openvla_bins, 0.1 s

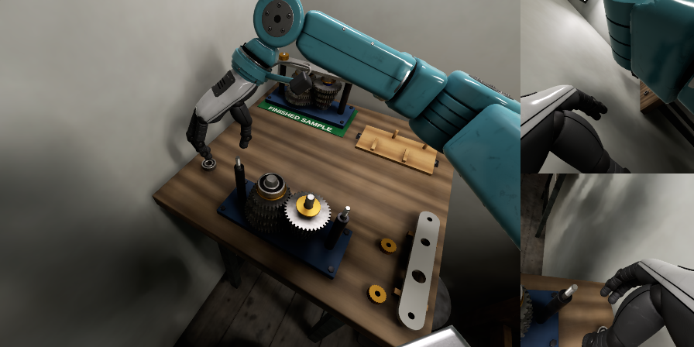R -66 -51 455, 0 65 76, -95 24 -20, 54, tips 15 12 124, 24 81 125, 7 81 125. L -360 246 90, 10 21 97, -20 96 -19, 96, tips 15 12 123, 21 -106 124, 4 -106 125. Base. Head -16 50. Camera 434, 0 -65 -76

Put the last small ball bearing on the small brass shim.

118 130 145 128 128 128 144 128 128 128 128 128 128 128 128 128 128 128 128 128 128 128 255 128 128 128 128 128 128 128 128 128 128 128 128 128 128
